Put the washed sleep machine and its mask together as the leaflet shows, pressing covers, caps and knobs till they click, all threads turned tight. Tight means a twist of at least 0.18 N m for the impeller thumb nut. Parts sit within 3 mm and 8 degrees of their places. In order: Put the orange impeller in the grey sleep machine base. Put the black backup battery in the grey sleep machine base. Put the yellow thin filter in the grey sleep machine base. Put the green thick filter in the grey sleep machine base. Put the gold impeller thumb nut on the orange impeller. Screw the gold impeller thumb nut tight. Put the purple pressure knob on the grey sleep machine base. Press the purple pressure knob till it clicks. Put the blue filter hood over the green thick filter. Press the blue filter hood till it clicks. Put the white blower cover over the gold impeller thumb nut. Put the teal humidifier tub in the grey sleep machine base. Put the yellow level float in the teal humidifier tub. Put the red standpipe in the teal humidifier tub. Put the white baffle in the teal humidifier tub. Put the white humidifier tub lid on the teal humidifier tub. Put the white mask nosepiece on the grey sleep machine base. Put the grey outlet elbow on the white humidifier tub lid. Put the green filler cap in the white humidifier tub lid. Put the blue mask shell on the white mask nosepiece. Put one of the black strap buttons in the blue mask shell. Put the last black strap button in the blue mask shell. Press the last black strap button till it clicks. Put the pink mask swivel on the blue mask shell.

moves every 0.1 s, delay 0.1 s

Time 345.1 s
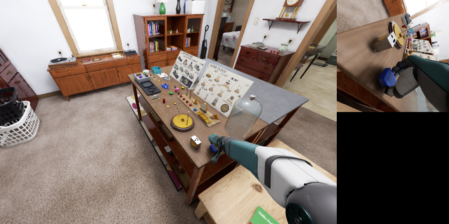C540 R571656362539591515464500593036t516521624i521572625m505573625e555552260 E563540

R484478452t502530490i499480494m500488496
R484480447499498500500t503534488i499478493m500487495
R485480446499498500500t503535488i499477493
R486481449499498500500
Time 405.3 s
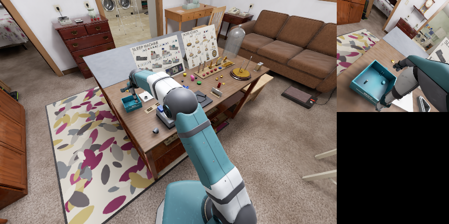C549 R444643411495600498451500587096t515488623i521606624m504606626e510567317 E507550

R499517499
R500515500
R500510500
R500506500
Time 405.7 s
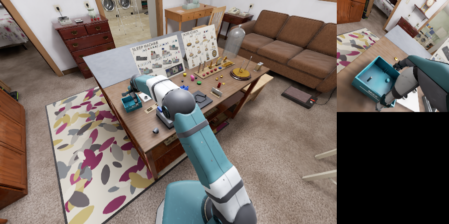C549 R443650410495600498451500587096t515488623i521606624m504606626e509569318 E507550

R500503500
hold
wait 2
Rt500505501i500495501m500495499
hold
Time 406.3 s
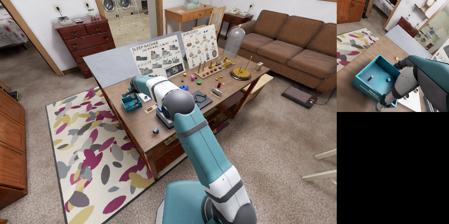C549 R443652411495600498451500587096t515488623i521606624m504606626e509569319 E507550

Ri500501500m500495500
Rm500494500
Rm500494500
Rt500505501i500499500m500499500
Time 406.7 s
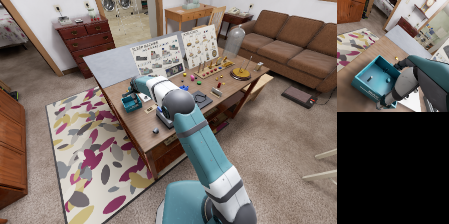C549 R443652411495600498451500587096t515490623i521604625m504599625e509569319 E507550

Rt500514503i500493502m500497501
Rt500524503i499488503m500494501
Rt501530503i499484503m500491500
Rm500491500
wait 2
R500498500i500485503
R500494499
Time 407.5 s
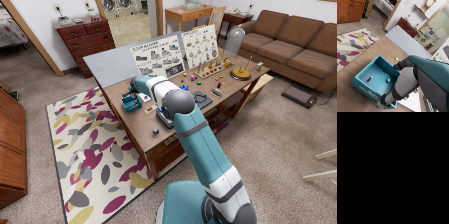C549 R443651411495600498451499587094t515492624i521602625m504598625e509569319 E507550

R500487493500499500500
R500481485500498500500
R499476472500497500500
R498475460499496500500
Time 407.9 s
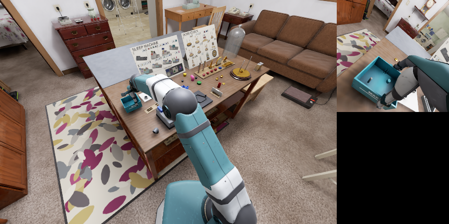C549 R443647407495600498450499587093t515492624i522601626m504598625e510565316 E507550

R499475450499495500500
R501476446500495500500
R502476444499494500500
R503477444499494499500
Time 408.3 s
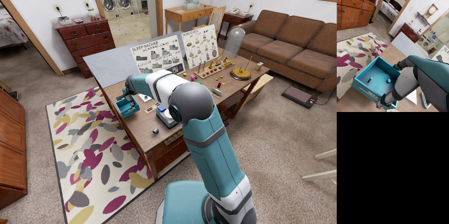C549 R443636388495600498444499583093t515492624i522601626m504598625e515551302 E507550

R505477445499494499500
R507477445499495500500
R509477446499495500500
R510477447499494500500
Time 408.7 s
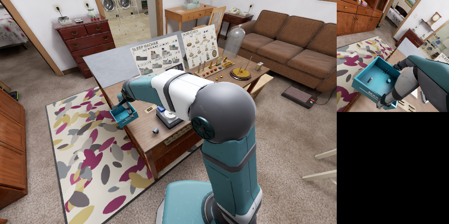C549 R446627364496600498438499578093t515492624i522601626m504598625e524539286 E507550

R510479451499494499500
R510481457499495499500
R508486468499497500500
R505490479499498500500
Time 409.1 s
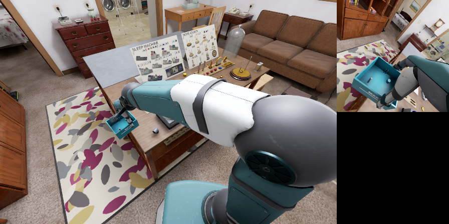C549 R451618344496600497432499573093t515492624i522601626m504598625e535533271 E507550

R502495490
hold
R499500499
hold
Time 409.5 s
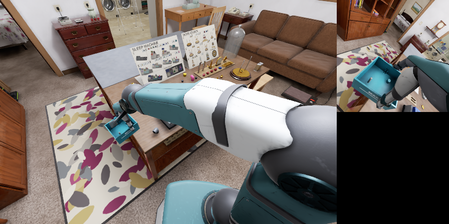C549 R453616339496600497430500572093t515492624i522601626m504598625e539532267 E507550

hold
hold
R500499500 B500500498
B502500492
B504500484
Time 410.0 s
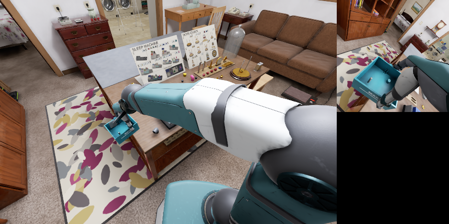C549 R452616339496600496430500572093t515492624i522601626m504598625e539532267 E507550

B505500475
B506500467
B508500459
R501500501 B510500452
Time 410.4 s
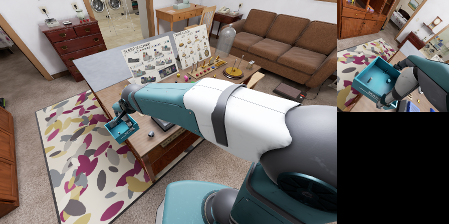C549 R452615339496600496430500572093t515492624i522601626m504598625e539532268 E507550

B512499445
B513499439
B514499434
B515499429
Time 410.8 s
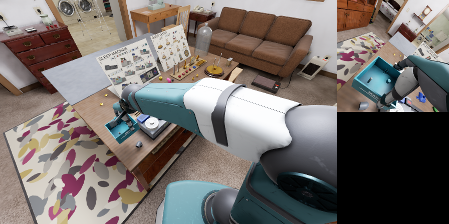C549 R453616339496600496430500572093t515492624i522601626m504598625e539532267 E507550

R501499500 B516499424
B517499421
B517499419
B517499418
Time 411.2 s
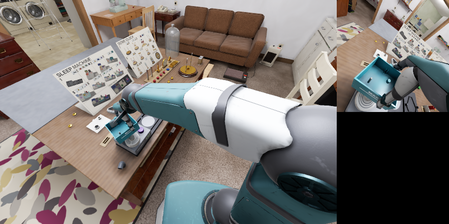C549 R453616339496600496430500572093t515492624i522601626m504598625e539532267 E507550

B517499417
Ri498486503 B518499417
B518499417
B517499419
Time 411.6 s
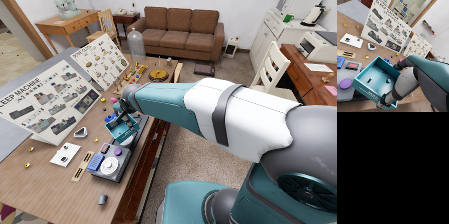C549 R453616339497600496430500572093t515492624i521601626m504598625e539532267 E507550

B516499422
B515499427
B514499431
B513499437
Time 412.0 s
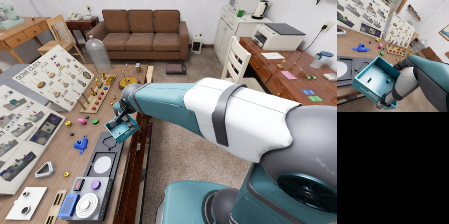C549 R453616339496600496430500572093t515492624i521601626m504598625e539532267 E507550

B512499443
B511499450
B510499456
R500499500 B508499464
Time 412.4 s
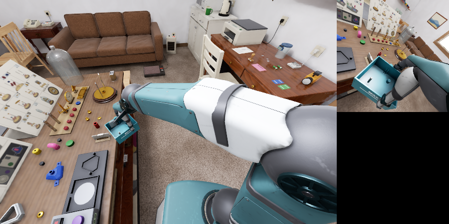C549 R453616339496600496430500572093t515492624i521601626m504598625e539532267 E507550

R499499499 B506499472
B504499481
B502500489
B501500498
